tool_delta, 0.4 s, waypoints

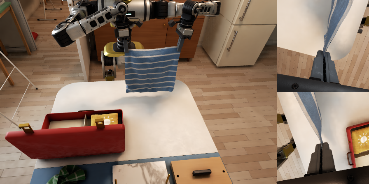R -45 506 859, 13 99 -11, 9 -12 -99, 2. L 237 506 889, -11 98 -14, -12 12 99, 2. Base. Camera 841, 2 68 73, 100 -3 0

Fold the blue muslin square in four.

R499477511514500500499 L497524511486500499501 B500500500
